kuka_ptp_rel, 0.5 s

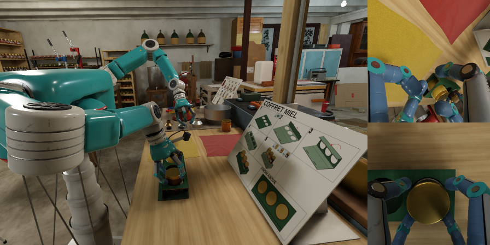R joints 77 52 -78 118 -116 77 32, 451 -156 871, 32 4 -95, -55 -80 -22, 64, tips 0 -39 123, 38 0 123, 0 37 123, -38 0 123. L joints 118 67 -136 114 -42 16 32, 472 212 922, 25 -49 -83, 96 19 18, 19, tips 0 21 120, 19 0 91, 0 -11 123, -19 0 91. Torso joints 406. Base. Camera 540 -684 1219, -9 95 -31, 100 8 -3

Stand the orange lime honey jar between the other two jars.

R: PTP_REL {A1 5.04, A2 5.15, A3 5.11, A4 1.25, A5 9.32, A6 3.36, A7 -4.31}
R: GRIP(99.4)
R: SET_thumb({thumb_x 0.0, thumb_y -10.7, thumb_z 0.1})
R: SET_index({index_x 11.3, index_y 0.0, index_z 0.5})
R: SET_middle({middle_x 0.0, middle_y 11.5, middle_z 0.6})
R: SET_ring({ring_x -11.5, ring_y 0.0, ring_z 0.5})
L: PTP_REL {A1 -8.21, A2 -3.21, A3 8.41, A4 -24.50, A5 -9.08, A6 21.31, A7 -20.73}
L: GRIP(18.9)
